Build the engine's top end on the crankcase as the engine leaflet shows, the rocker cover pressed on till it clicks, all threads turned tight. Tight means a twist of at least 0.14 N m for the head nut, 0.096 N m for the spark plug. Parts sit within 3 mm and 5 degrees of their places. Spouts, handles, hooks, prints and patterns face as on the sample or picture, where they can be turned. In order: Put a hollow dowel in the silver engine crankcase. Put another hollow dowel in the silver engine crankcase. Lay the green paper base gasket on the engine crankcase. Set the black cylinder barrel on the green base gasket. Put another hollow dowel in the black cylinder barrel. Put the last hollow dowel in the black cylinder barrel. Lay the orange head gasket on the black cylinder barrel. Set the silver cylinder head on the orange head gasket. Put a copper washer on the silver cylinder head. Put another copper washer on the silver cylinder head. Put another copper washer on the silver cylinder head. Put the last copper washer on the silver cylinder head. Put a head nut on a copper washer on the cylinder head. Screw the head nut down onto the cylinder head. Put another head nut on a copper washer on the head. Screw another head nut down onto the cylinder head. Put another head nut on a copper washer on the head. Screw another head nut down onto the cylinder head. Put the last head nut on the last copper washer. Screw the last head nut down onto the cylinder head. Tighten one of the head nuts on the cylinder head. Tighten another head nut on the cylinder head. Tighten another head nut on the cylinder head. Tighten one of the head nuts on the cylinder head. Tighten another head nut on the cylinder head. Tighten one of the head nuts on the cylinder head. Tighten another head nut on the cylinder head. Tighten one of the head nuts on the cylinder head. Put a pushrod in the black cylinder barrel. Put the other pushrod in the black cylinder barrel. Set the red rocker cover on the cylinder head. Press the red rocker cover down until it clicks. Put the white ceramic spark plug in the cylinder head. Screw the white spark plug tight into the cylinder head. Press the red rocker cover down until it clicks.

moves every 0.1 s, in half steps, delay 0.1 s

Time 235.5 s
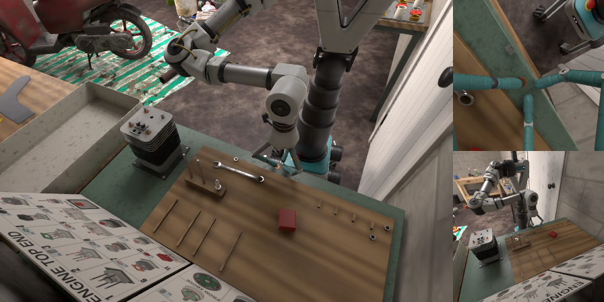C551 R530669362505600500600495502021t500482669i514508668m486508668e460601424

R488498501500500509500
hold
hold
hold
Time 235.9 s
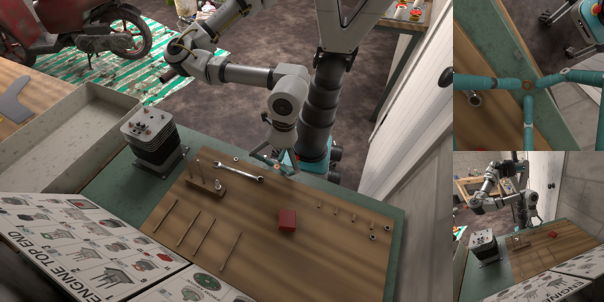C551 R528669362500600500600500502023t500482668i515509668m484509668e460600423

hold
R501504503t500502499i498499499m502499499
R502510505t500504498i495497498m505497497
R502514505t500501499i499499499m502499499e495498506
R501514503t500500501i501500501m500500501
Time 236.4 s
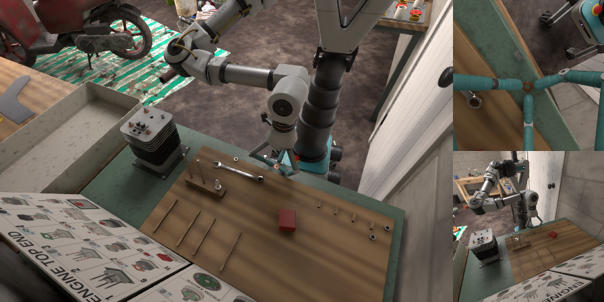C551 R527670363500600500600500502017t500485666i512507666m487507666e460600424

hold
R502504501m499501501
Rt500499501
Rt500502501i498499500m502499500
Rt500504501i496498500m504497500
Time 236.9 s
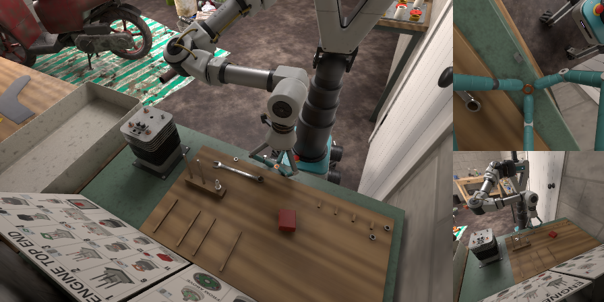C551 R527671363500600500600500502019t500485667i514508667m487508667e459600424

hold
Rt500499501i499500500m501500500
Rt500501499i497498498m503499498
Rt500503498i496497497m504498497
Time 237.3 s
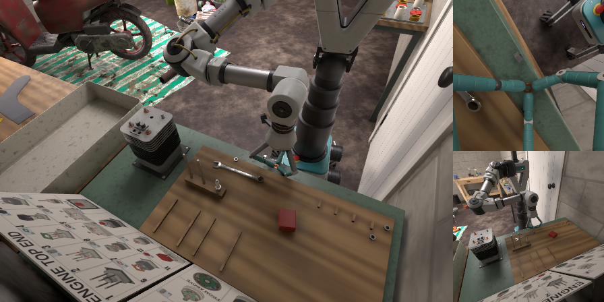C551 R527671362500600500600500502012t500488667i511506667m490506667e459600424

Rt500503499
Rt500503499i496498498m504497498
Ri495497498m505497498
R504502502t500504498i494497497m506496497
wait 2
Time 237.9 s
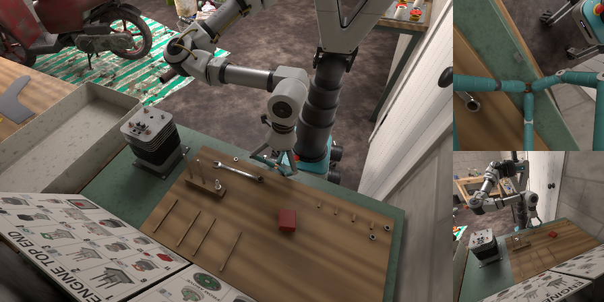C551 R527671362500600500600500502010t500489666i510506666m490506667e460600424

R504496502
R502490501
R500484496
R497478492
R495478488
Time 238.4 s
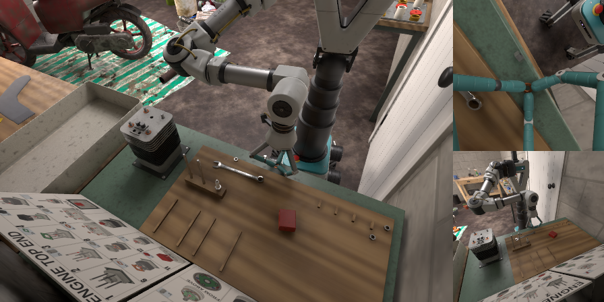C551 R527670362500600500600500502010t500488666i510506666m490506667e459600424

R493480487
R496486491
hold
R501496498
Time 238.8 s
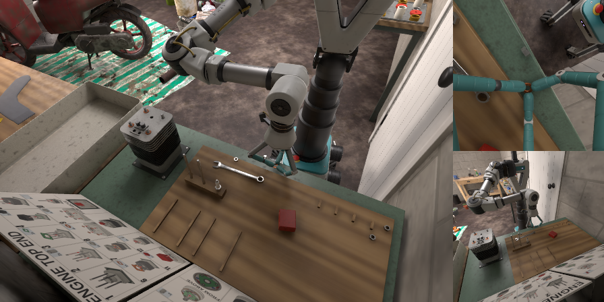C551 R526667360500600500600500502010t500488666i510506666m490506667e459598423

hold
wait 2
R495492502
R486486506
R470476509
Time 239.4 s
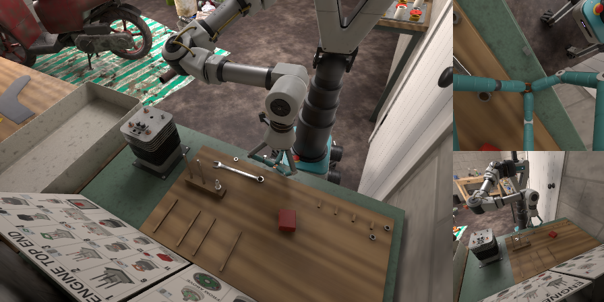C551 R525667360500600500600500502010t500488666i510506666m490506667e459598422

R457468514
R442458517
R432450518
R426446520
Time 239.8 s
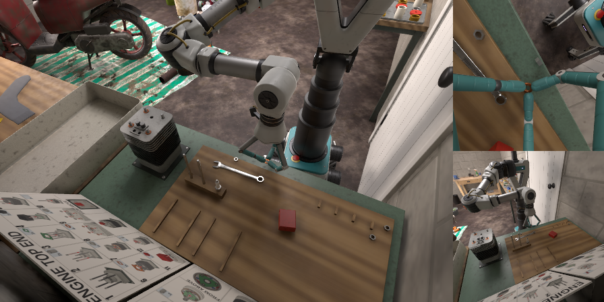C551 R518662362500600500600500502010t500488666i510506666m490506667e455594427

R424444521502500501500
R423444523
R421444522t500503499i496497498m505497497
R421442522t500502500i497498499m504498498
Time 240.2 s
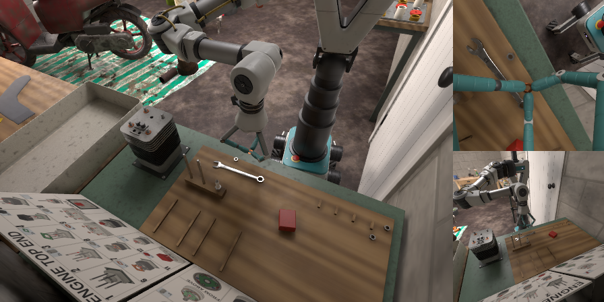C551 R505653365500600500600500502010t500488666i510506666m490506667e449587436

R422442520
R423444523502500501500
R422444520i496498498
R421444522
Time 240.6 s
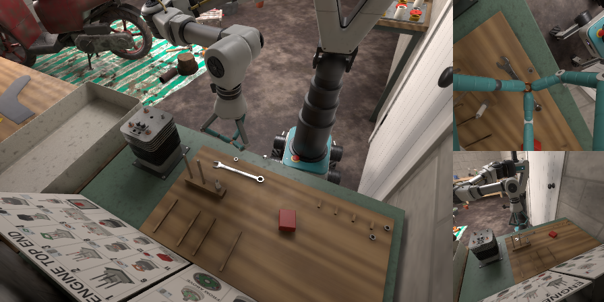C551 R492644369500600500600500502010t500488667i510505667m491505667e445580445

R421442522t500503498m504498498
R423442523
R424442521t500504498
R424444521
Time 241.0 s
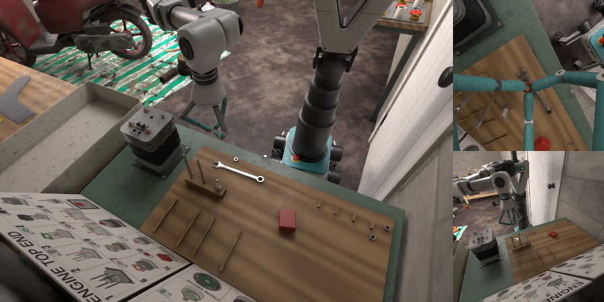C551 R479635372500600501600500502010t500488666i510506667m491506667e443573454

R422442520i496497497
R421442522m505497498
R421442522502500501500
R423444523i495497497m505497497
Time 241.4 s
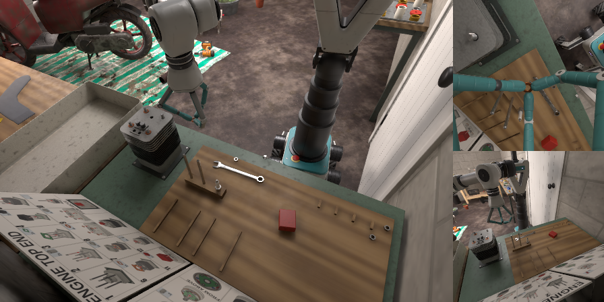C551 R466626376500600501600500502010t500488666i510505667m491506667e441568462

R423444523
R424444521t500504497
R424446521
R432466518t500505497
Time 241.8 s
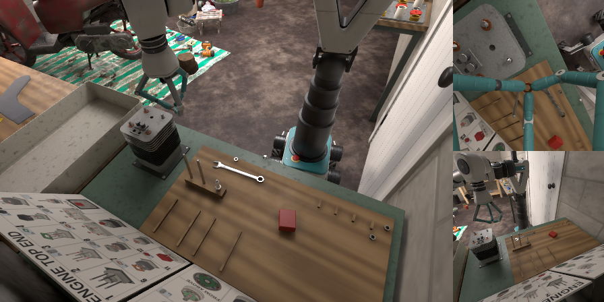C551 R453618379500600501600500502010t500488666i510505667m491506667e441565467

R444490516
R465510511
R484518505
R496516503
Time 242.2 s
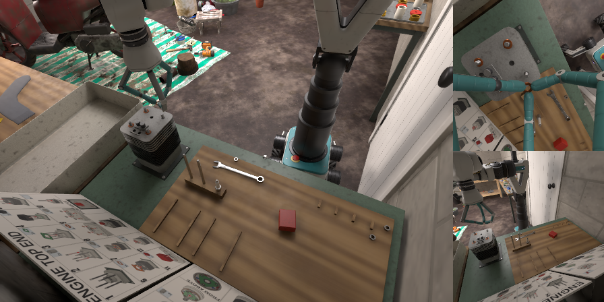C551 R444616381500600502600500502010t500488666i510505667m491506667e441563470

hold
hold
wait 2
R504504502
R504512502
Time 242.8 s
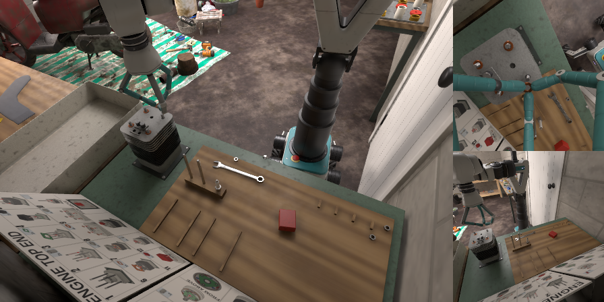C551 R443618381499600502600501502010t500488666i510505667m491506667e441564470

R504526502499500502500
R503534499
R503534499
R503526499
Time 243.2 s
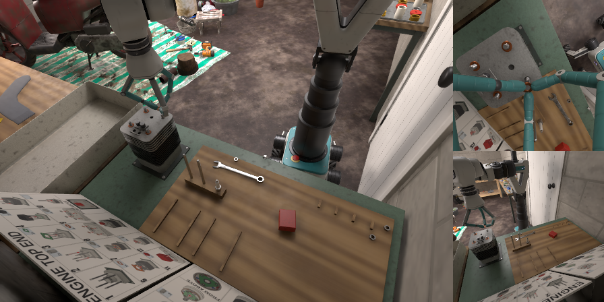C551 R443622382499600501600501502010t500488666i510505667m491506667e441564471

R502518501
R502510501
hold
R504500500
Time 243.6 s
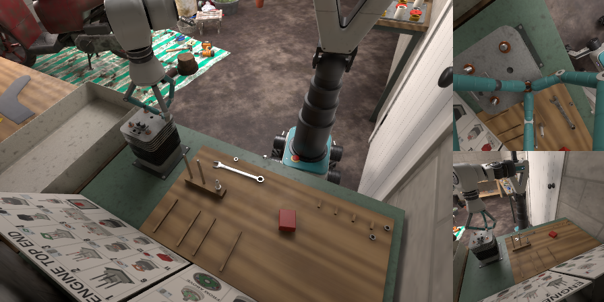C551 R443626381499600501600501502010t500488666i510505667m491506667e442565472

R505500503
hold
R503500504
R501500503
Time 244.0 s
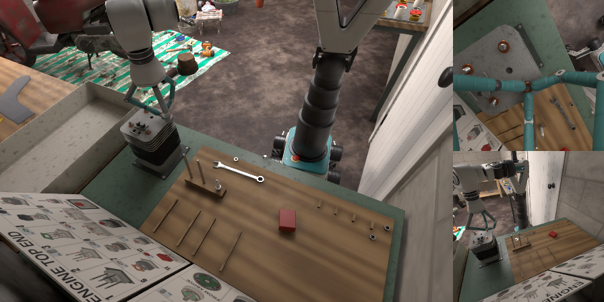C551 R443626381499600501600501502010t500488666i510505667m491506667e442565472

R502500501
R502500501
R502504501
R502506501498500499500
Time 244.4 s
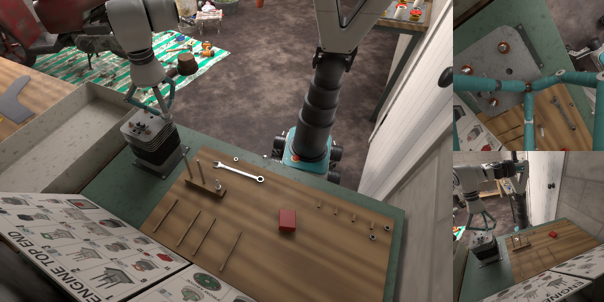C551 R443627381499600501600501502010t500488666i510506667m491506667e442565472

R500510500
R499510502496500498500
hold
hold
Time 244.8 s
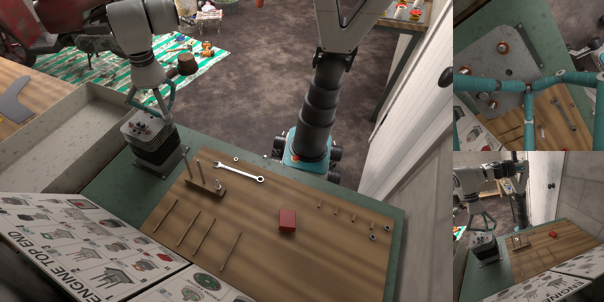C551 R443629381499600500600501502010t500489666i510506667m491506667e442565473

hold
hold
Rt500503499i496497498
Rt500501499i498499499m502499499
Rt500499500i501500500m499500500
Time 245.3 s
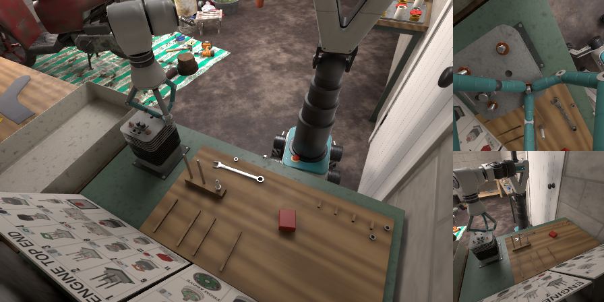C551 R443629381500600500600500502010t500489666i510506667m490506667e442565473

Rt500498500i501501500m499501500
R502498501t500497500i502501500m498501500
Rt500497500i503502500m498501500
Rt500496501i504502500m495502500
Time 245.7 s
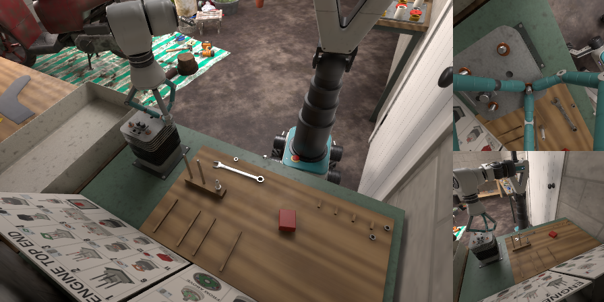C551 R443629381500600500600500502013t500487666i511507667m489507667e442565473

Rt500496501i504502500
Rt500497501
Rt500498501
R502494501
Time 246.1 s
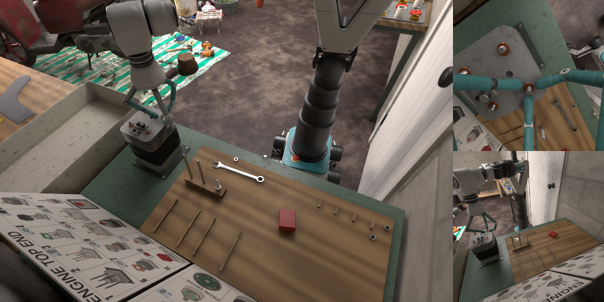C551 R443629381500600500600500502023t500482667i516509667m485509667e442565473

R502486501
R504476502
R504468502
R504466502
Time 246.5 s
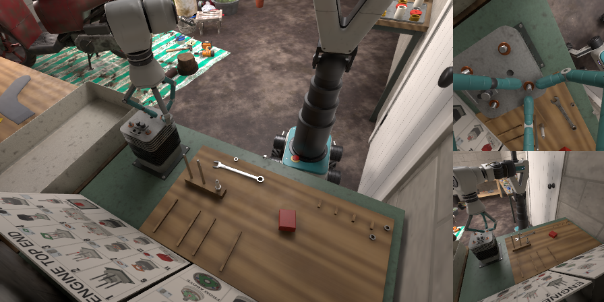C551 R443627381500600500600500502024t500482667i516509667m484509667e442565473

R502474501
hold
hold
hold
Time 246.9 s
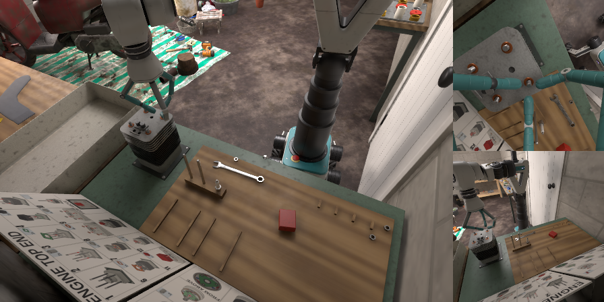C551 R443624381500600499600500502024t500482667i516509667m484509667e442564473

R504496500
hold
R504488500e499490502
R506474501e500492496
R522468498500510500500t500502499i499499499m502499499e499492493
R548474491500522500500t500507496i493496496m507496496
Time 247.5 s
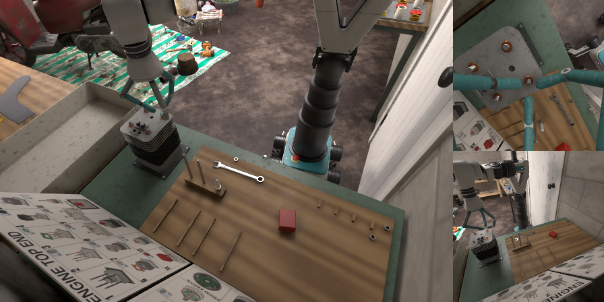C551 R443623381500600500600500502024t500482667i516509667m484509667e442563473

R572492483500536500500t500502499i498499499m502498499
R586512482501542498500t500499502i501500502m499501502
R589528481501546498500
R586542482501546498500
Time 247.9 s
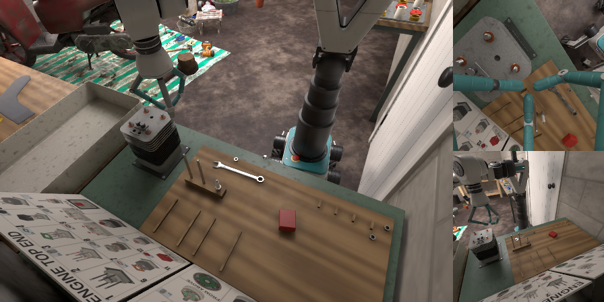C551 R452621379500600500599500486017t500485666i513508666m487507666e441564469

R581550484500546500500m499500500
R578558484500546500500
R575562485500546500500
R574564484500546500500
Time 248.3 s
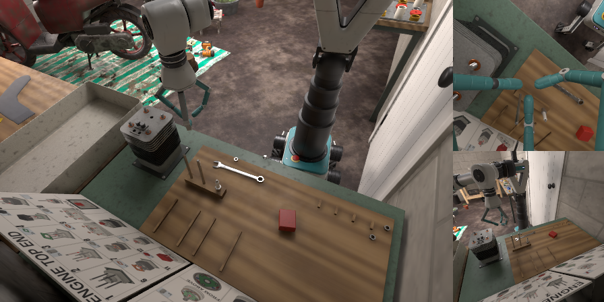C551 R465629376500600500592500461021t500483668i515508667m486508668e441568464

R574566484500546500500
R573566486500548500500
R573566486498548499500e508532468
R573566486498548499500e509532466
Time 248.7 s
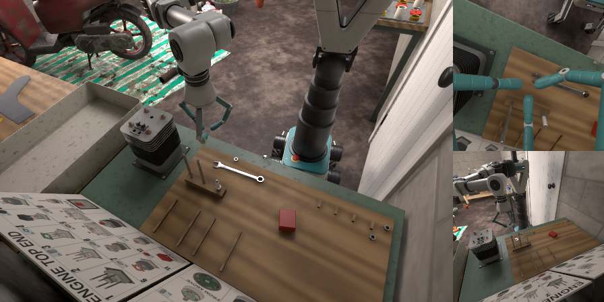C551 R476640373500600501579501438021t500483668i515508667m485508667e442573457

R574566484498546499500
R573566486500546500500
R566558487500542500500
R555548490500534500500
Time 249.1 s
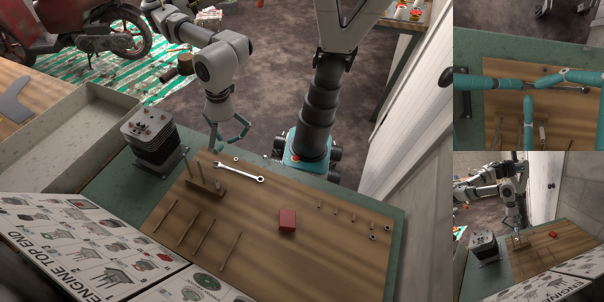C551 R488651370500600500560500420021t500483668i515508667m485508667e444580451

R539532494500524500500
hold
hold
R504500500
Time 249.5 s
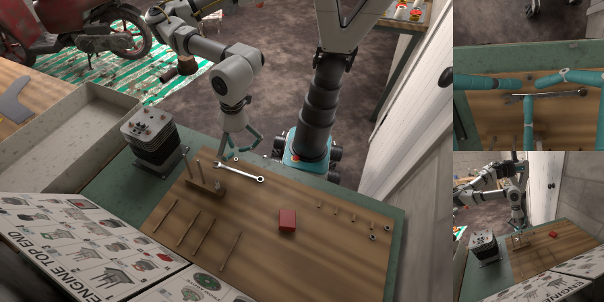C551 R495657369500600501546501411021t500483668i515508667m485508667e446585446

hold
hold
R502512501
R502530501498502499500
R502548501
